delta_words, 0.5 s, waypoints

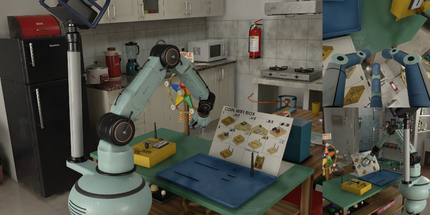R 174 621 1833, -11 77 62, -28 -63 72, 26, tips 0 -21 146, 18 10 146, -18 11 147. Base. Camera 804, -1 26 97, 100 5 0

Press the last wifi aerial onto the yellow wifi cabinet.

R right 145 down 1 near 140 tipnear 23 cw 4 tipright 7 open 1t500500500i500500500m500500500 B500500500
